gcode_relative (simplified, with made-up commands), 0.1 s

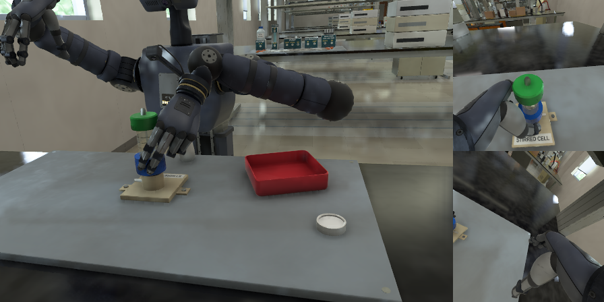R 518 -71 261, 0 0 -100, 100 0 0, 96, tips 15 -12 123, 21 106 124, 4 106 125, -13 107 122, -28 104 102. L 557 204 70, 21 -48 -85, -91 -42 1, 60, tips 15 -10 124, 24 -85 126, 7 -85 126, -10 -41 58, -22 -41 52. Camera 1058 588 301, -86 -38 -35, -39 92 -6

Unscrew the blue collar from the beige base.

T2 G91 G1 X0.5 Y0.3 Z-0.2 A-0.2 B0.1 C-9.3 S61.6
T2 M100 (index) -1.0 0.0 0.0
T2 M100 (ring) 0.0 0.0 1.7
T2 M100 (little) -0.2 0.5 1.6
